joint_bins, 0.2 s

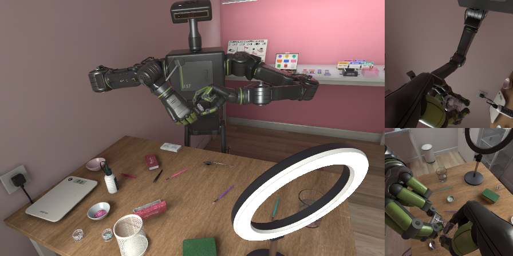R joints 95 30 -84 92 110 -68 43, 444 15 277, -55 30 -78, 77 54 -34, 2, tips 18 31 123, 18 48 123, 6 46 61, -10 43 56, -22 42 51. L joints 64 55 -63 111 -24 37 74, 434 38 314, 36 -79 -50, 39 61 -69, 22, tips 15 -27 124, 23 -65 125, 7 -64 125, -10 -43 56, -22 -42 51. Torso joints 373. Base. Camera 1202 111 621, -89 -12 -45, -10 99 -8

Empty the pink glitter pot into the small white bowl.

128 128 128 128 128 128 128 0 128 128 128 128 128 128 128 128 128 128 128 128 128 128 128 128 127 128 127 128 128 128 17 128 128 128 128 128 128 128 128 128 128 128 128 128 128 128 128 128 128 128
